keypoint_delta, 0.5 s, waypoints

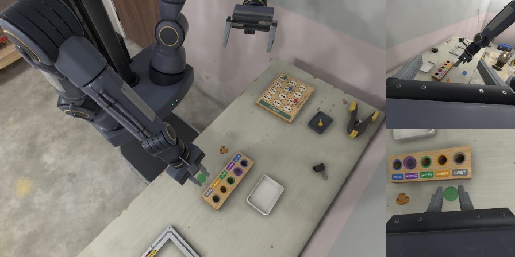R -13 676 196, 46 86 -21, -62 14 -77, 29. L 125 418 497, -25 16 -96, -97 0 25, 110. Camera 722, -5 87 49, 100 6 0

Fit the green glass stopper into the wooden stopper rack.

R497474432410529572444525619 L500500500
